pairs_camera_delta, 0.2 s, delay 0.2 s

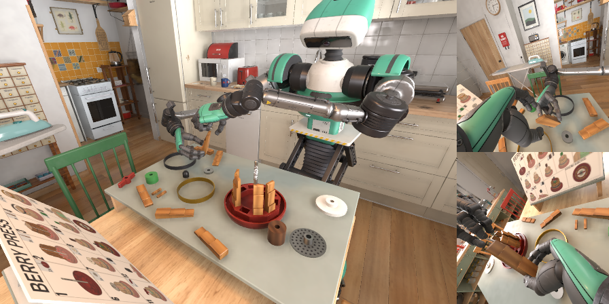R -98 -9 821, 94 33 -3, -29 75 -60, 23, tips 15 27 124, 24 65 125, 6 65 125, -10 43 56, -22 42 51. L -64 -77 718, -16 58 80, 95 31 -4, 40, tips 15 -19 124, 24 -74 125, 7 -74 125, -10 -40 66, -22 -39 59. Base. Camera 595, -3 -89 -45

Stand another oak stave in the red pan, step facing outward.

R: position x=+2 y=+0 z=-1 rotation rx=-0.2 ry=+0.2 rz=-0.7 grip=-15 thumb thumb_x=+1 thumb_y=+16 thumb_z=-4 index index_x=-1 index_y=-8 index_z=-2 middle middle_x=+0 middle_y=-8 middle_z=-3 ring ring_x=-1 ring_y=-1 ring_z=+0 little little_x=+1 little_y=-1 little_z=+0 | L: position x=+0 y=+0 z=+0 grip=+1 thumb thumb_x=+0 thumb_y=+0 thumb_z=+0 index index_x=+0 index_y=+1 index_z=+1 middle middle_x=+0 middle_y=+0 middle_z=+0 ring ring_x=+0 ring_y=+0 ring_z=-1 little little_x=+0 little_y=+0 little_z=-1 | base forward=+0 left=+0 turn_left=+0.0
